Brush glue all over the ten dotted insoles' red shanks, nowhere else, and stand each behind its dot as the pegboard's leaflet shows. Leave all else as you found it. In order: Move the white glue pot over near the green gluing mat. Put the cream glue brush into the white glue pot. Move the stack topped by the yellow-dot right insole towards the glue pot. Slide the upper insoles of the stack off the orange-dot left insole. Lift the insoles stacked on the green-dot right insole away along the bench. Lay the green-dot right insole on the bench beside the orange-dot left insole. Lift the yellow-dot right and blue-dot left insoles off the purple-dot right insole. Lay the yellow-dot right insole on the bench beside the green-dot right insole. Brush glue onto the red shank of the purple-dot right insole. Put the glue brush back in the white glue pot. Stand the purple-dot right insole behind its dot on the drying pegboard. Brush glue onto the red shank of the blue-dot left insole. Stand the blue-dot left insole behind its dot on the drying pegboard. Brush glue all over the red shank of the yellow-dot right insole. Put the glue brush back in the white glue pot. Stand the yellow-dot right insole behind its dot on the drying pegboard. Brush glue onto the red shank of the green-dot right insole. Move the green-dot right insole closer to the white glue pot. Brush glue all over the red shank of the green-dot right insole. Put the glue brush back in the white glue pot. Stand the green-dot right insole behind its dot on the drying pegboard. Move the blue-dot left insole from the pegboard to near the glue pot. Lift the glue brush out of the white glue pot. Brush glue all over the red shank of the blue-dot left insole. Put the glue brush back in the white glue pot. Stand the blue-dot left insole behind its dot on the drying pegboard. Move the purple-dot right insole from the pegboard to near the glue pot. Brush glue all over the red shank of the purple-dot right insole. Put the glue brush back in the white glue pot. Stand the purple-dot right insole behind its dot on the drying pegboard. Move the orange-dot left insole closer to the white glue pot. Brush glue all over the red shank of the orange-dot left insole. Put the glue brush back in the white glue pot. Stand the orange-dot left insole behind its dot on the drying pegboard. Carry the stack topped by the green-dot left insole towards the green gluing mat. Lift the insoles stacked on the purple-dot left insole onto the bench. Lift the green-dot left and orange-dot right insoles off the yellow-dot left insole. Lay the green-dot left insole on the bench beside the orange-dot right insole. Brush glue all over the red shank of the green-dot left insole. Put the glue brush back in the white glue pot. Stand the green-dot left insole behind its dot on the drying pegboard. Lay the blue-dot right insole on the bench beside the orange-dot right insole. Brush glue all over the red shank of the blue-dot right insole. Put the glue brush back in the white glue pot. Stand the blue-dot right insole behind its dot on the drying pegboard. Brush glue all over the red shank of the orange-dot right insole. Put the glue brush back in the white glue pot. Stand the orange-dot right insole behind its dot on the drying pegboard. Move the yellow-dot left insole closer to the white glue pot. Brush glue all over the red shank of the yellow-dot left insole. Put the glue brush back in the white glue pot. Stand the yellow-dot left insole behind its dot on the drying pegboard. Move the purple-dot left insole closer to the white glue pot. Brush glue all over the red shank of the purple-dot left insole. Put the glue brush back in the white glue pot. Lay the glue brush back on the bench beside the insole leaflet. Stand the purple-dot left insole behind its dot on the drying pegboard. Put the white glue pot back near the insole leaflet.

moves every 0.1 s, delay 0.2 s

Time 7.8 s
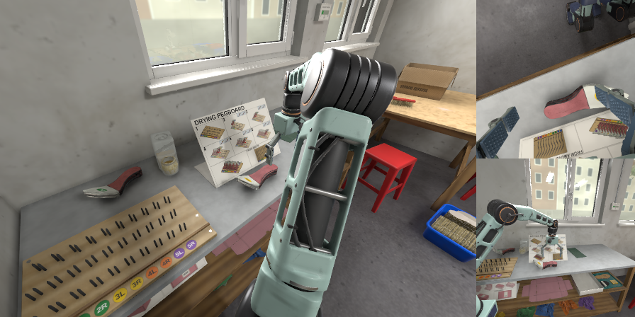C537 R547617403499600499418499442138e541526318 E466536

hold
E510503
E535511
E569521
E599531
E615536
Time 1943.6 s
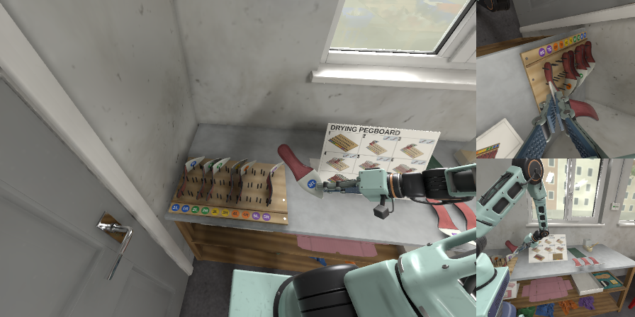C549 R572642340432565535429430491003e600525267 E506549

R448496528513473487500
R448497528513473488500
R448498528513472489500
R448499528512471490500
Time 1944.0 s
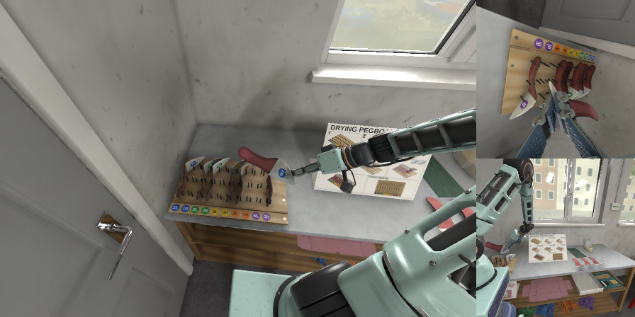C549 R548641351435574520429452448003e592522278 E506549

R447501528511470492500
R447502529511470493500
R448502528511470494500
R448503528511470495500
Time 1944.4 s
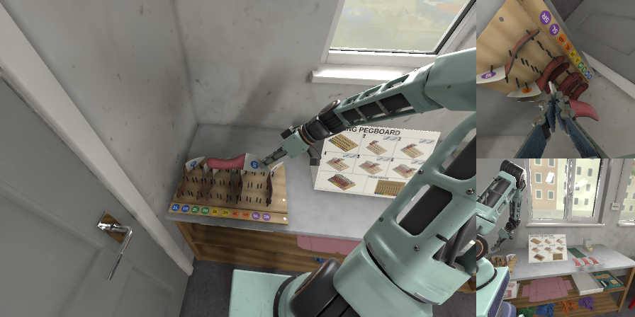C549 R525641363440580505456473414003e584524294 E506549

R448505528511470496500
R447506529510469497500
R447507528509469499500
R448508528509468500500
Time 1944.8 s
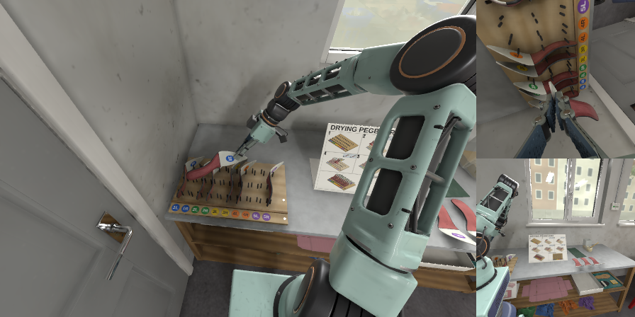C549 R501643375447584491500489401003e573533313 E506549

R449510528508469501500
R448513527508469502500
R453523525507472502500
R461531521505477503500
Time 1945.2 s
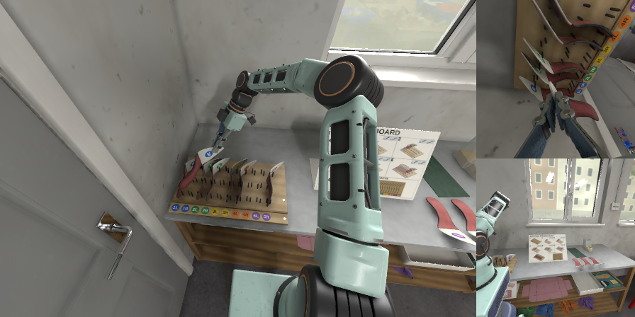C549 R478647387455586476548500412003e556551332 E506549

R478531512503487502500
R493524504
R500511501
R501503501
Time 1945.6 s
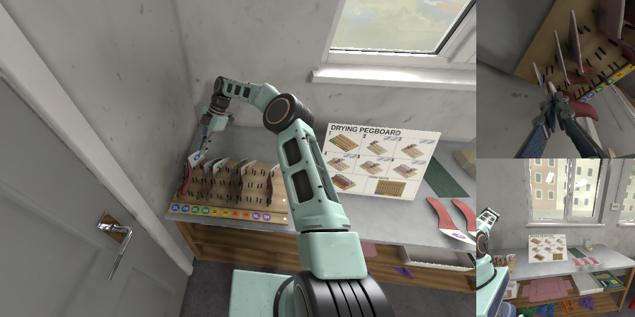C549 R464659393461587468571506430003e535575341 E506549

hold
hold
R502502504499500501500
R503504508499501501500
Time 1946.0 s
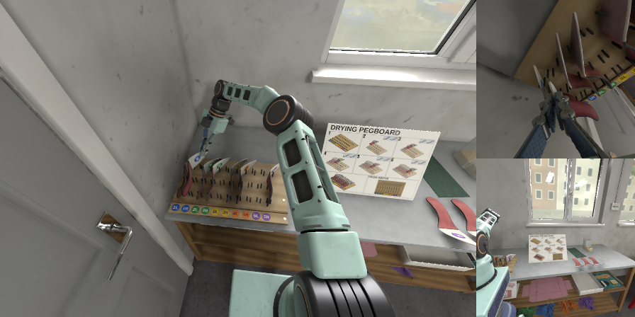C549 R464661394460587469571507429003e535576342 E506549

R504505510498502501500
R504504509499502501500
R502503506
R501502502500501500500
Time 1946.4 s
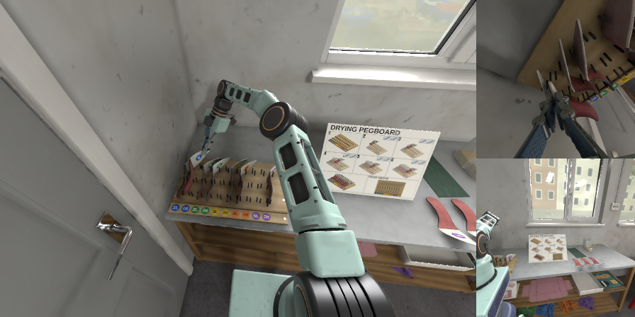C549 R465662397459586468569507428003e533581343 E506549

R500505500
R501510500
R501514500
R500515500
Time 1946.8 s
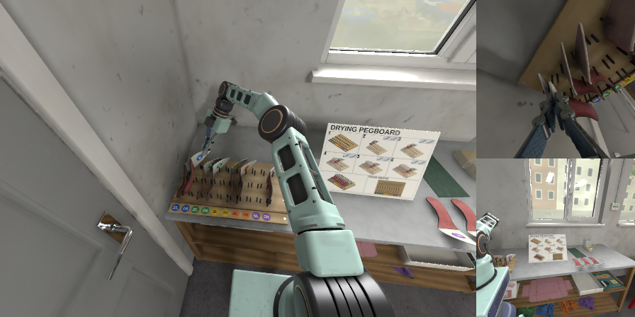C549 R466665398458585469568507427003e532583343 E506549

R500516500
R500516500
R500514500
R500512500
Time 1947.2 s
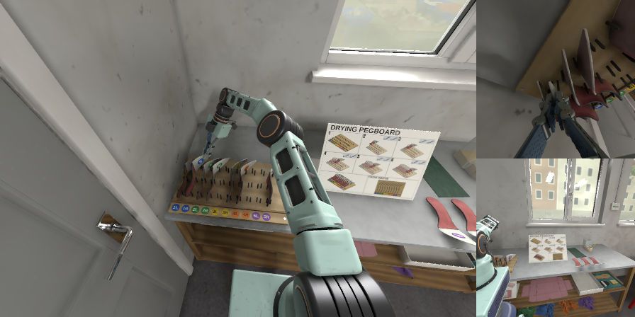C549 R466671398458585469568507427003e532587343 E506549

R499506500
R499502500
hold
hold
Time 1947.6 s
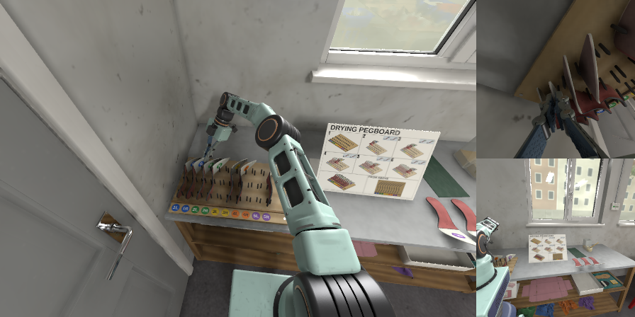C549 R466675398458585469568507427003e531591343 E506549

R499501500500500500510
R499501500500500500507
hold
hold
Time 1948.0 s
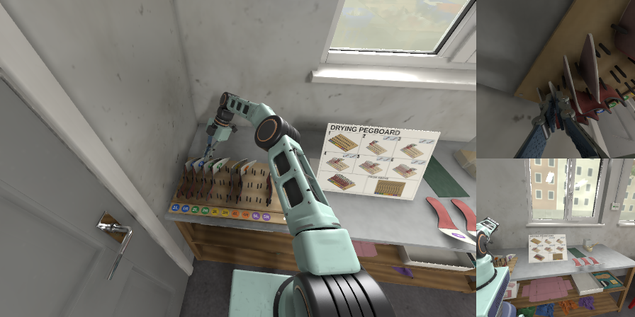C549 R466675398458585468568507427008e531591343 E506549

R501495500
R501487500
R504477502499503499500
R510468505497509497500
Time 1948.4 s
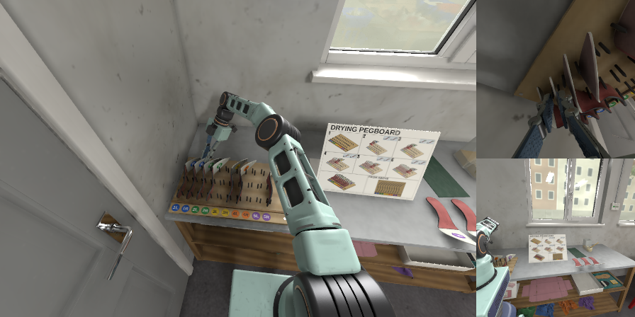C549 R466674398458585469568507427013e531590343 E506549

R520469509494517495533
R528477512492524493500
R532485513490528491500
R534486513489530491500
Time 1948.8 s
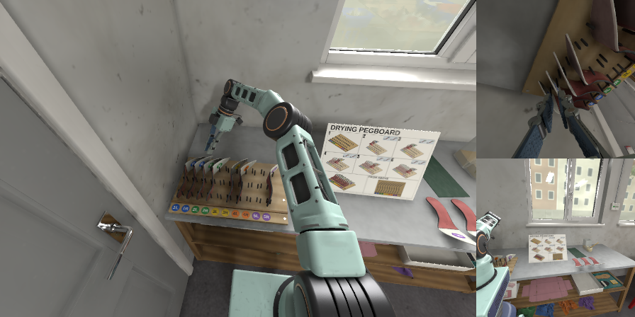C549 R472662401457586471554498416016e535581343 E506549

R535486512490530492500
R535486511490530492500
R536486510490530492500
R535486509490530493500
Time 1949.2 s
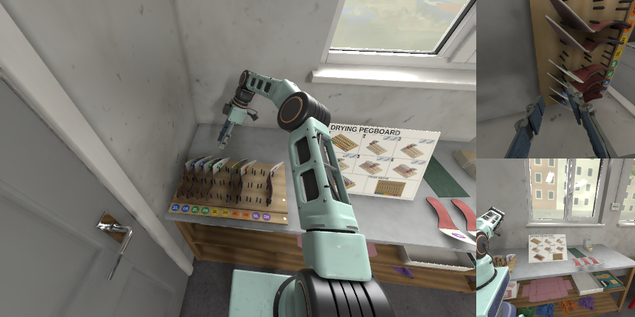C549 R487655407458588478510480403046e543574342 E506549

R535486508490530493500
R536487507489530493500
R536486506489531494500
R536486504490530494500
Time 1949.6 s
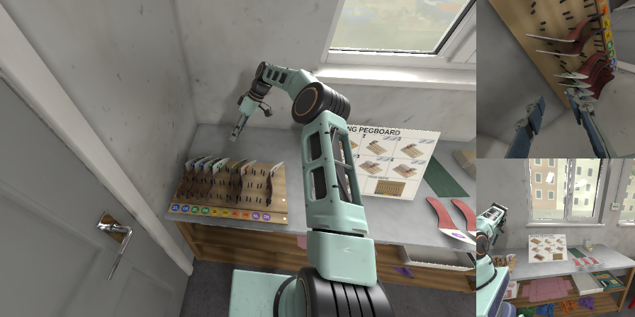C549 R502649411459590483463467413046e549567340 E506549

R535486503491530495500
R535487502491531495500
R536487501490531495500
R535486501490530495500
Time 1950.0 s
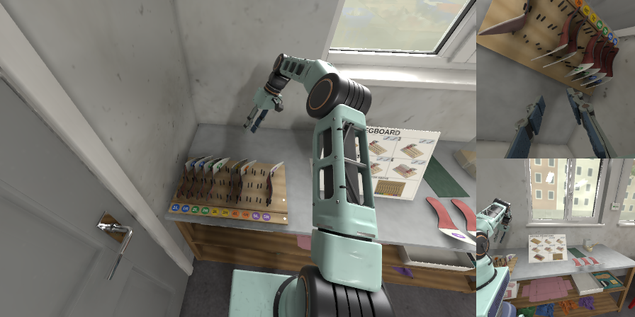C549 R518643413460591489426461446046e555560337 E506549

R535487499491530496500
R535487498491531496500
R536487497491531496500
R535487497491531497500
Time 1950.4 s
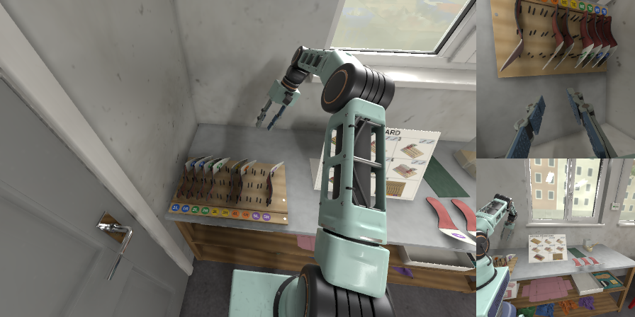C549 R534637414462592494408462492046e560553333 E506549

R534487495491531498500
R534487494491531497500
R534487493492531497500
R534487492492531498500
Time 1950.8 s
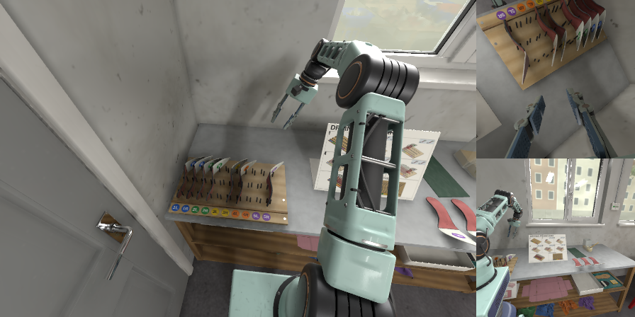C549 R550632412465594498414469541046e563548329 E506549

R533487491492531498500
R533487491492531498500
R532488489493531499500
R533488488493531499500
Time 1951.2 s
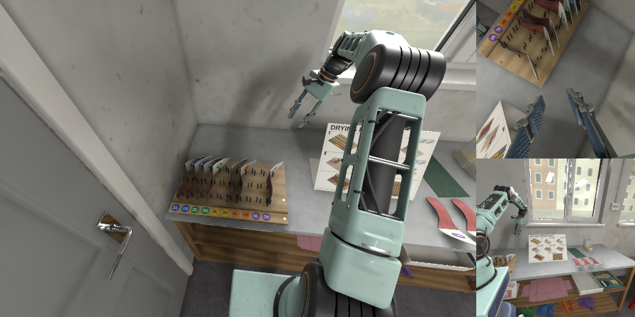C549 R565626409469595503443479580046e566542324 E506549

R533487487493532499500
R531488487493532499500
R531488486493532500500
R530488485493531500500
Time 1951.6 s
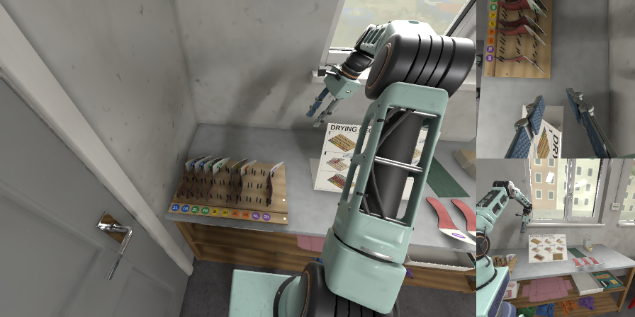C549 R580620404473596507488490599046e567537319 E506549

R530488484494531500500
R529488483494531500500
R529488482494532500500
R528489482495531500500e503491489
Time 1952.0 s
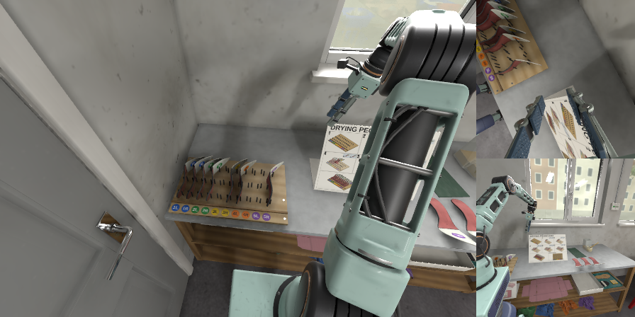C549 R593615397477597510535499593046e568532315 E506549

R522491485496526500500
R516493489497519500500
R508496494498510500500
R503499498499504500500
